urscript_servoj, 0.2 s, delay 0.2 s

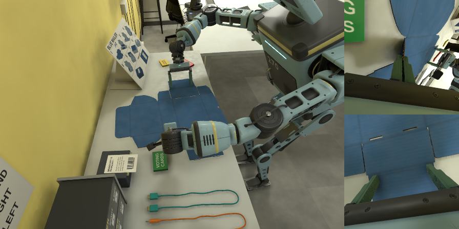R joints 117 51 -105 92 -64 55 -62, 537 -214 818, 0 52 -86, 100 0 0, 106. L joints 105 19 -72 28 -61 86 0, 665 173 847, -11 -72 -68, -1 -69 73, 2. Torso joints 375. Base. Camera 748 733 1527, -11 -70 -70, -98 18 -3
servoj([2.0348, 0.8937, -1.8370, 1.6031, -1.1123, 0.9536, -1.0804]) # right
rq_move(9) # right
servoj([1.8245, 0.3362, -1.2643, 0.4899, -1.0562, 1.5055, 0.0014]) # left
rq_move(251) # left
set_torso([0.375])
set_base([0.000, 0.000, 0.0000])

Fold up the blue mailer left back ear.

servoj([2.0087, 0.8773, -1.8536, 1.5855, -1.1343, 0.9265, -1.0857]) # right
servoj([1.7661, 0.5204, -1.2471, 0.8887, -1.0948, 1.2888, 0.0656]) # left
rq_move(255) # left
set_torso([0.374])
set_base([0.000, 0.000, -0.0003])
